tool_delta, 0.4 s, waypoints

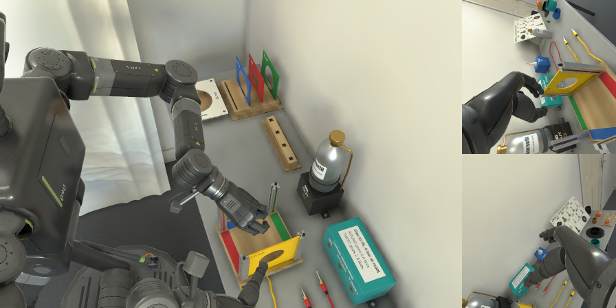R 91 660 208, 64 48 60, 69 -1 -72, 96, tips 15 -12 123, 21 106 124, 4 106 125, -13 107 122, -28 104 102. L 63 914 472, 57 78 25, -50 8 86, 27, tips 15 -26 124, 24 -68 125, 6 -68 125, -10 -40 64, -21 -40 57. Base. Camera 1130, 0 80 59, 100 0 0

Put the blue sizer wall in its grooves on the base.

R500500500 L431629530474505468499t500500500i500500500m500500500r500500502l500501503 B500500500
